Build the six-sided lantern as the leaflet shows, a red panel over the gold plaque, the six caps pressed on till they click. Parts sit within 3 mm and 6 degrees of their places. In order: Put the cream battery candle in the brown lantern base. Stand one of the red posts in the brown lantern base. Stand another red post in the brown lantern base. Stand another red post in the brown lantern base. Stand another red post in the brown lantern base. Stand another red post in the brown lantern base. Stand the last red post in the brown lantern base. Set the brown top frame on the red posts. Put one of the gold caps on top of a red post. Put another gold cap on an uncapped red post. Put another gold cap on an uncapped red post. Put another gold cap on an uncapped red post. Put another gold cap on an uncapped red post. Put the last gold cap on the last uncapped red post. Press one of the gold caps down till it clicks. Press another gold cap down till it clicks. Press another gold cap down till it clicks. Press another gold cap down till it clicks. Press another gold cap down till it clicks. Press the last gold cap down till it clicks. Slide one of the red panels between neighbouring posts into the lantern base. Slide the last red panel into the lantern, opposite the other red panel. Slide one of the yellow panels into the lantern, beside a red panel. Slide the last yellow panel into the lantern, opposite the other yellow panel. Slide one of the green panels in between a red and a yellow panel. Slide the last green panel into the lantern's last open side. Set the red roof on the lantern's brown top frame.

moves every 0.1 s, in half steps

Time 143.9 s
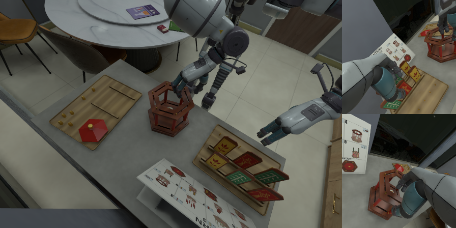C558 R532626358497600501403497475058t522519653i534597655m509597655e467527411 L597613306500600500587500550040t522472653i534412655m509412654e725551362

hold
R493492502t500503500i500498500m500498500
R481484506t500506500i500495500m500494500
R460474511500498500500t500509500i500491500m500491500
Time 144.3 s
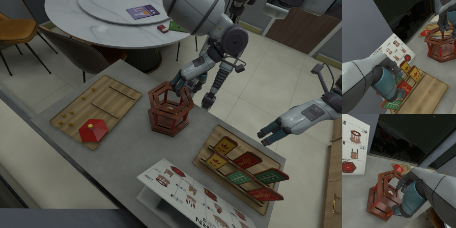C558 R531625358497600501403497475054t522521653i534595655m509595655e466526412 L597613306500600500586500550040t522472653i534412655m509412654e725551362

R438472518501494498500t500511500i500489500m500489500
R415476525501492498500t500510500i500494500m500494500e436470579
R397486531501488498500t500503500i500495500m500494500e430474594
R389496532500484500500t500502500i500496500m500496500e426482605
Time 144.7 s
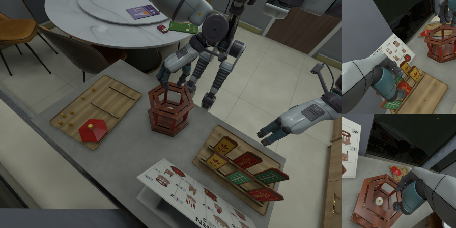C558 R512620363498600502405498469033t522531653i534585655m509585655e454521427 L597613306500600500587500550040t522472653i534412655m509412654e725551363

R387506532500482500500t499498500i500499500m500499500e426496612
R389516532498482499500t500506499i499497499m500497499e431500616
R391522531499482497500t499500500i500499500m500499500
R391526531501480498500t500501500i500499500m500499500
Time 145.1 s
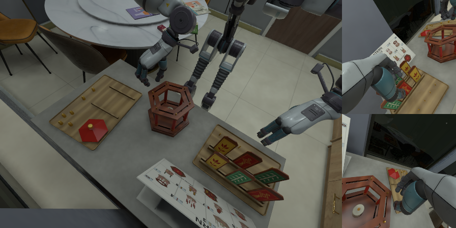C558 R490624369498600501410499456028t521533653i533582654m509582654e440521449 L597613306500600500587500550040t522472653i534412655m509412654e725551363

R391530531500478500500t501507499i500496500m499496499e449518620
R391534531498478499500t500500501i500500501m500501500e458518619
R394536530498478499500t500502500i500499500m500499500e457540627
R394538530499478497500t499497501i500502500m500502501e463560627
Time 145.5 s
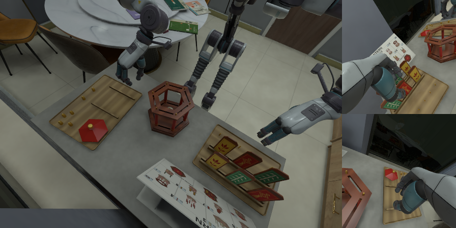C558 R469630375499600501418499443026t522535653i534581655m509581654e431526473 L597613306500600500586500550040t522472653i534412655m509412654e725550363

R396542531499476497500m500501500e469572627
R394544530498476499500e478566620
R396548531498478499500e488552604
R396546529498480499500e495536590
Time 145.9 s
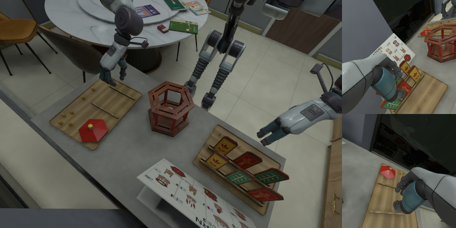C558 R448639381499600501428500431028t521534653i533582655m509582654e426539496 L597613306500600500587500550040t522472653i534412655m509412654e725551362

R397544527498480499500e500542583
R398556529499482497500e502548573
R399556528498484499500e503536558
R401558526498484499500e503522539
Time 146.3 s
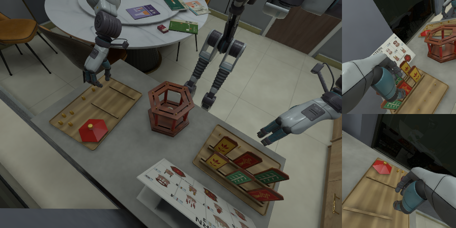C558 R428649386500600501437500422028t521534653i533582655m509582654e426545510 L597613306500600500586500550040t522472653i534412655m509412654e725550363

R406560526498486499500e503528529
R415556523498490499500e503536527
R430548517
R453538513
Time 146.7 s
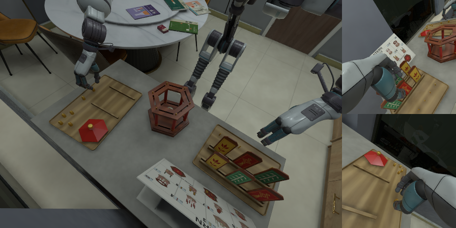C558 R412660391500600500442500418028t521534653i533582655m509582654e426551515 L597613306500600500586500550040t522472653i534412655m509412654e725550363

R473524505
R489514502
hold
hold
hold
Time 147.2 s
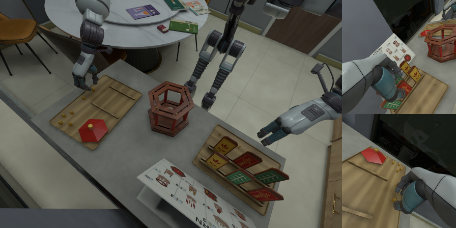C558 R409663391500600500442500418028t521534653i533582655m509582654e426553515 L597613306500600500586500550040t522472653i534412655m509412654e725550362

R500508500t500504500i500497500m500497500
R500516500t500506500i500495500m500495500
R498526499
R498530499t500505500i500495500m500495500
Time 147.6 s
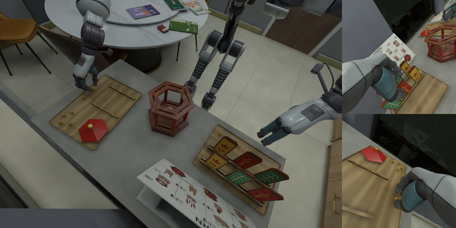C558 R409665391500600500442500419019t521539653i533578655m509578654e426554514 L597613306500600500586500550040t522472653i534412655m509412654e725550362

R500528500t500505500i500495500m500495500
R500522500i500495500m500495500
R500512500t500505500i500495500m500495500
Rt500505500i500495500m500495500
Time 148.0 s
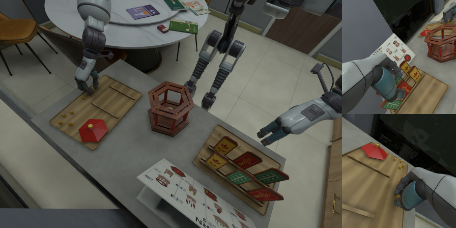C558 R409670391500600500442500418009t521543654i534573655m509573654e426556512 L597613306500600500587500550040t522472653i534412655m509412654e725550362

Rt500500499i500499500m500495500
Rm500495500
Rt501505498i500497499m500499499
Rt501510498i499496499m500500499
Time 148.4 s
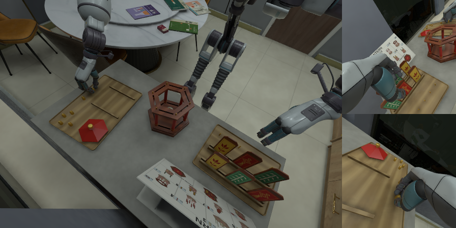C558 R409670391500600500442500418007t521543653i534571655m509568655e426556512 L597613306500600500587500550040t522472653i534412655m509412654e725550362

Rt500509499
R500494500t500506499m500499499
R501484498
R511470493m500497499e499482502
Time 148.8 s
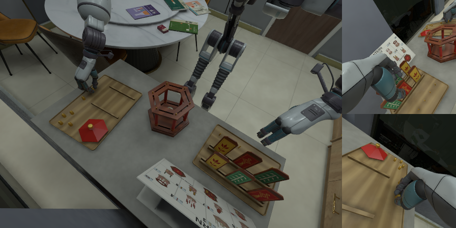C558 R409669391500600500442500418005t521546653i534572655m509570654e426556513 L597613306500600500587500550040t522472653i534412655m509412654e725550362

R531460484
R555452471
R574446460
R585442452t501506498i499495498e496480469
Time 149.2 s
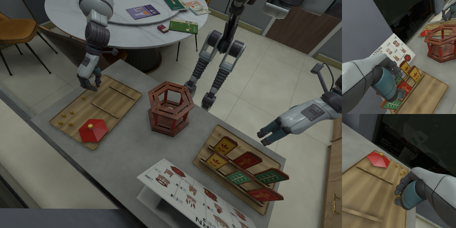C558 R418660386500600500442500419005t521545653i534571655m509570655e426553511 L597613306500600500586500550040t522472653i534412655m509412654e725551362

R590440449t501507498e496478458
R590442449m499497498e497480456
R592444450e497482448
R592444450e499480444
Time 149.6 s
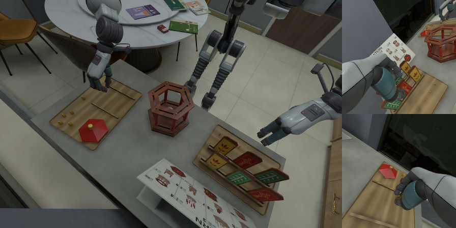C558 R437648376500600500442499419005t521545653i533571655m509569654e425549503 L597613306500600500587500550040t522472653i534412655m509412654e725551362

R595448449m500498499e500478434
R595448449e503480431
R594450446e504478423
R594450446e507476420
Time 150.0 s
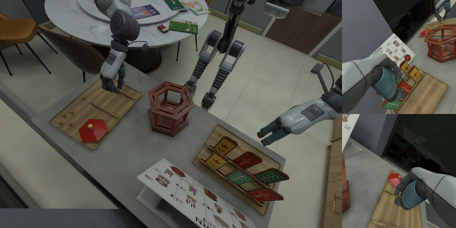C558 R453639368500600500442500419005t521545653i533571655m509569654e426545489 L597613306500600500586500550040t522472653i534412655m509412654e725550362

R595454447e511476415
R595450447e516474414
R597458448e520476409
R599460448e525480405
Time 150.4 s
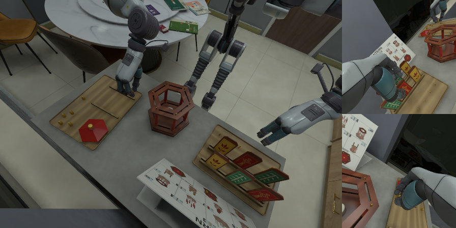C558 R475628356500600500442500419005t521545653i533571655m509569654e429540472 L597613306500600500587500550040t522472653i534412655m509412654e725551362

R599458444e531478403
R600464447500498500500e535480402
R601470445e540482400
R601474445e547486398
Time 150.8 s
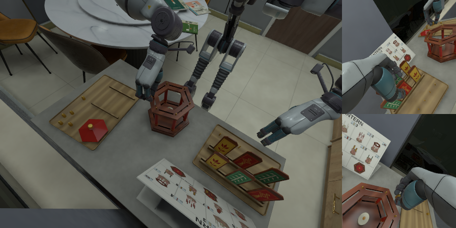C558 R495621346500600500443500418005t521545653i533571655m509569654e436536452 L597613306500600500586500550040t522472653i534412655m509412654e725551362

R601482443e551490399
R597498448e553500404
R585514454e549510416
R561522467
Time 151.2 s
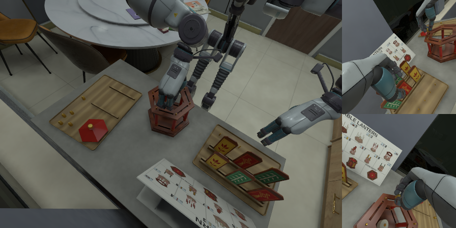C558 R514620335500600500443500418005t521545653i533571655m509569654e446535433 L597613306500600500586500550040t522472653i534412655m509412654e725551362

R536524481
R516516491497500501500
hold
hold
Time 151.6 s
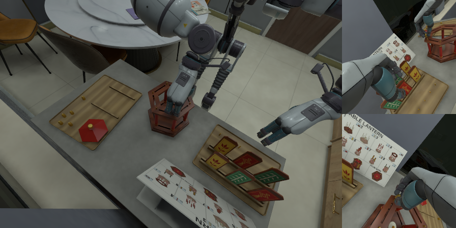C558 R519623332500600500443500418005t521545653i533571655m509569654e449538428 L597613306500600500587500550040t522472653i534412655m509412654e725551362

hold
hold
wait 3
R501502503
R503506503499500497500
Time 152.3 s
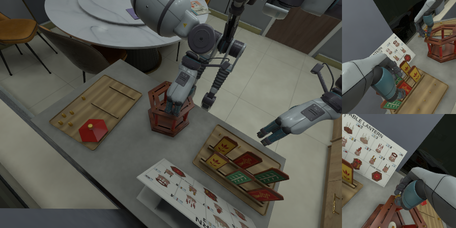C558 R519623333500600499443499418005t521545653i533571655m509569654e449538428 L597613306500600500587500550040t522472653i534412655m509412654e725551362

R505508504
R503508503497500497500
R501512503
R499518502
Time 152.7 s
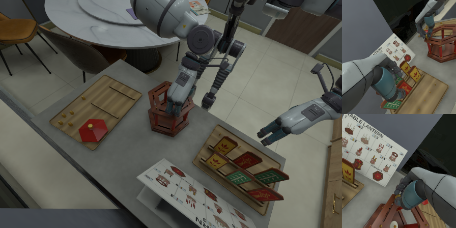C558 R520625333501600498443499418005t521545653i533571655m509569654e448540429 L597613306500600500587500550040t522472653i534412655m509412654e725551362

R500520500
R501516498
R501510498
hold
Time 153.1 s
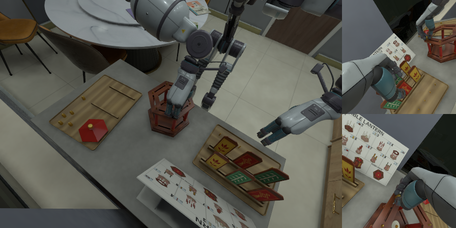C558 R520628333502600498443499418005t521545653i533571655m509569654e448542429 L597613306500600500586500550040t522472653i534412655m509412654e725551362

hold
hold
R500500500i499495498m500499500
hold
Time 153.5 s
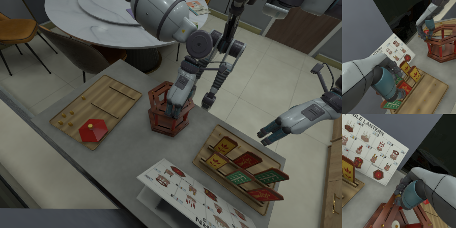C558 R520628333502600498443499418005t521545653i533571655m509569654e448542429 L597613306500600500586500550040t522472653i534412655m509412654e725551362

hold
Rt501504499i500497499
R500498500t501500500i500500501m500500499
Rt500499500i500501500e503490499
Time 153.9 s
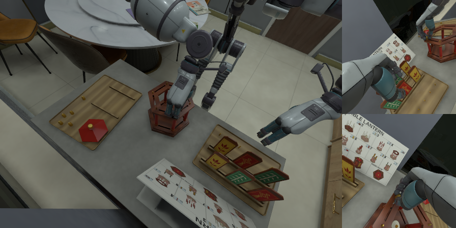C558 R520628333502600498443499418005t521545653i534571655m509570654e448542429 L597613306500600500586500550040t522472653i534412655m509412654e725551362

Rt500499500m500501500
Rt500499500i500501499m500501500
Rt500499500m500502501
R500490500t500495500i500505500m500506500
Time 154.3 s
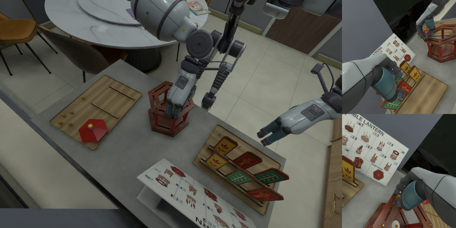C558 R520628333502600498443499418008t521543653i534573654m509571654e449541429 L597613306500600500587500550040t522472653i534412655m509412654e725551362

R500480500t500492500i500510500m500511501
R495468502t501491500m500511500
R487466506i500505500m500507500
R463474514
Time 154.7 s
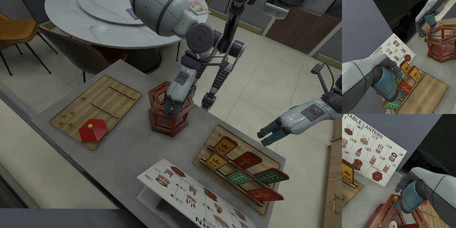C558 R519623334501600498443499418027t521535653i534582654m509582654e448539430 L597613306500600500587500550040t522472653i534412655m509412654e725551362

R439490523e469488551
R413502530e457492572
R398506536e456496582
R390510539502500501500e452504591
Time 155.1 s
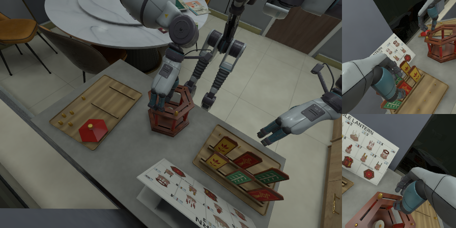C558 R506622338501600498443499418028t522534653i534582654m509582654e440537443 L597613306500600500587500550040t522472653i534412655m509412654e725551362

R390514541e456508593
R392516540e460510594
R392516540e467508592
R392520540e473508586
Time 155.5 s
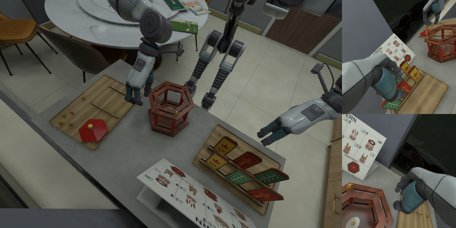C558 R482625347501600499443499418028t522534653i534582654m509583654e432539462 L597613306500600500587500550040t522472653i534412655m509412654e725551363

R390522539e476510585
R392526540e479514582
R392524540e482514579
R393526538502500501500e487512572
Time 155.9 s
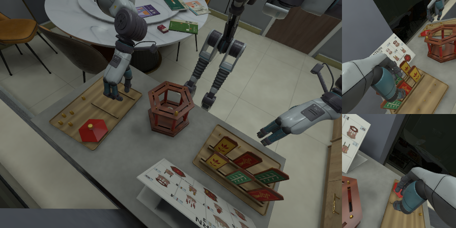C558 R460630354501600499443499418028t522534653i534582654m509583654e427541478 L597613306500600500586500550040t522472653i534412655m509412654e725551363

R395530539e490514569
R395530539e494512559
R397538539500502500500e494516557
R395540539e496518554
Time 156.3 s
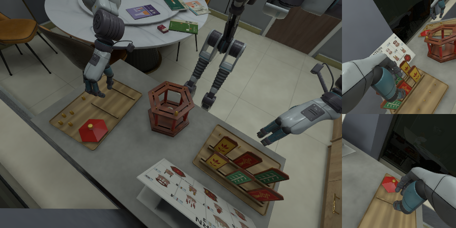C558 R439637362501600500443500418028t522534653i534582654m509583654e426544491 L597614306500600500586500550040t522472653i534412655m509412654e725551362

R396536535e498514548
R399548538e498518535
R402556537e498522529
R406556532e500522519
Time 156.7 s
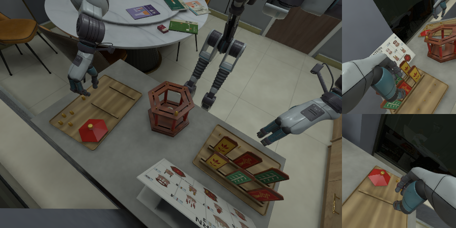C558 R418646369501600500442500418028t522534653i534582654m509583654e425547498 L597613306500600500586500550040t522472653i534412655m509412654e725551362

R410562532e500522511
R427566527501500503500
R445564523
R466548511
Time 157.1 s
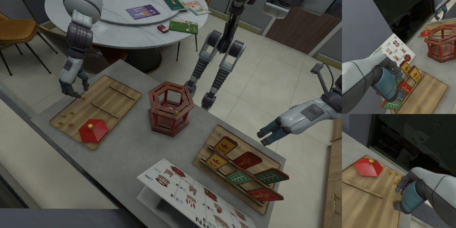C558 R403658374500600501442501418028t522534653i534582654m509583654e425552499 L597613306500600500586500550040t522472653i534412655m509412654e725550362

R480532508
R493516502
hold
hold
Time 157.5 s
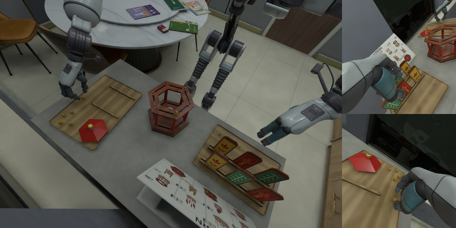C558 R400662375500600500442500418028t522534653i534582654m509583654e425554499 L597613306500600500587500550040t522472653i534412655m509412654e725550362

hold
hold
R502506501t500505500i500497500m500498500
R503516499t500506500i500496500m500496501
R503526499t500506500i500495500
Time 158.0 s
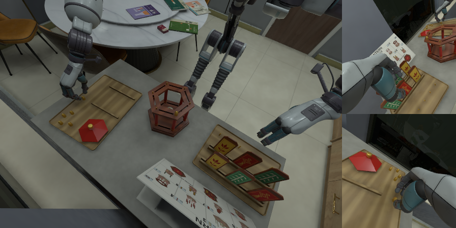C558 R401664375500600500442500418021t522538653i534579654m509580655e425555498 L597613306500600500587500550040t522472653i534412655m509412654e725550362

R501532498t500505500i500495500m500496500
R501530498t500505500i500495500m500494500
R501522498t500505500i500495500
R500512500t500505500i500495500m500495500
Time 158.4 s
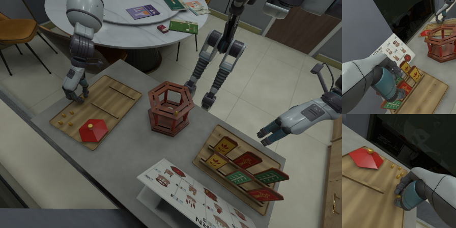C558 R401670375500600500442500418010t522544654i534573655m509574655e426558497 L597613306500600500587500550040t522472653i534412655m509412654e725550362

Rt500505500i500495500m500494500e499496496
Rt499500500i500495500m500494500
Rt499501500i500499500m500499500
Rt500505498i499499499m500499498
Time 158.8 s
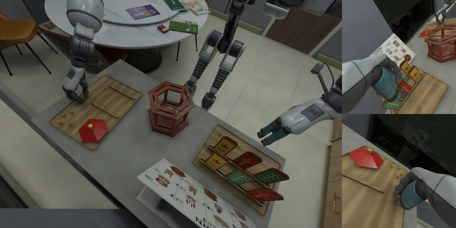C558 R401670375500600500442500418007t522543654i534569655m509571656e426557496 L597613306500600500586500550040t522472653i534412655m509412654e725551362

Rt500508497m500499498
hold
R500494500i500497500m500496499
R500482500t500505499i500497499
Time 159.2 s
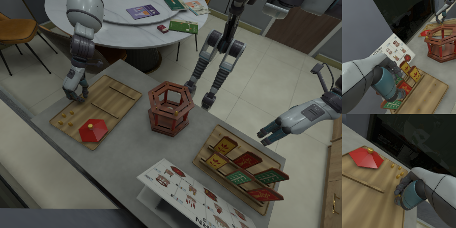C558 R401670375500600500442500418005t522546653i534571655m509573655e426557496 L597613306500600500587500550040t522472653i534412655m509412654e725551362

R507462498
R516440497t500506499i499497499m500496498
R537422492e500466519
R560414487m500496498e500462519
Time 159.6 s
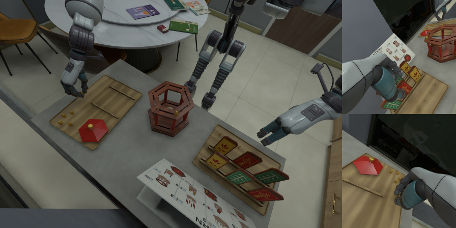C558 R405657374499600500442500418005t522546653i534570655m509572655e425553500 L597613306500600500587500550040t522472653i534412655m509412654e725551362

R581416482t500507498e500464506
R595428479501500498500t501508498m500495498e500472500
R600434476e500476487
R604444476e500480481
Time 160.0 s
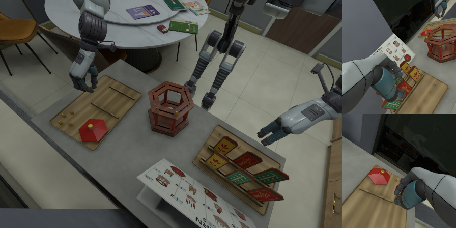C558 R421644371500600499442499418004t522546653i534570655m509572655e425547501 L597613306500600500586500550040t522472653i534412655m509412654e725550362

R606450476t500507498m499495498e501482475
R609450473e501480467
R611456476e502480458
R611460474e503482450
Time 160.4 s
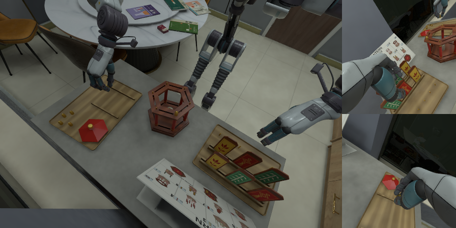C558 R443634366500600500442500418004t522546653i534570655m509572655e426543494 L597613306500600500587500550040t522472653i534412655m509412654e725550362

R611462474e504480442
R614466473e507482432
R615470475e512484426
R614466473e516482421
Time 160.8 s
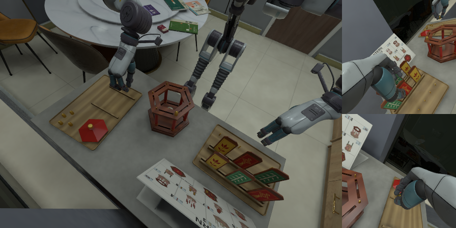C558 R466627361500600500442500418004t522546653i534570655m509572655e427540482 L597613306500600500587500550040t522472653i534412655m509412654e725550362

R615474475e518484415
R615478475502500501500e522486408
R616476473e528486404
R618480472e534486400
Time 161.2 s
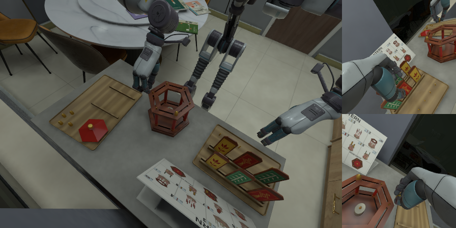C558 R492621356500600500442500418004t522546653i534570655m509572655e431536465 L597613306500600500586500550040t522472653i534412655m509412654e725550362

R618488474e536490400
R616488473e543492398
R616492473e550496397
R618498474e557498395
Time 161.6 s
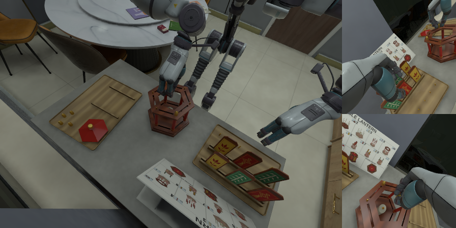C558 R515619351500600500442500418004t522546653i534570655m509572655e440535444 L597613306500600500587500550040t522472653i534412655m509412654e725550362

R611506474e559506400
R599514478500498500500e554512413
R574520484e545514433
R546520491
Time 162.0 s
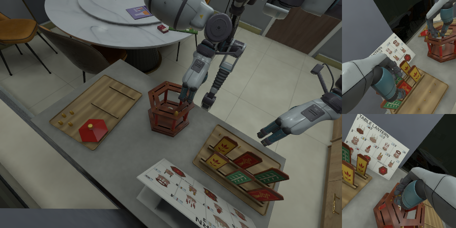C558 R533622347500600501443500418004t522546653i534570655m509572655e451537427 L597614306500600500586500550040t522472653i534412655m509412654e725551362

R523512495
hold
R502502501
hold
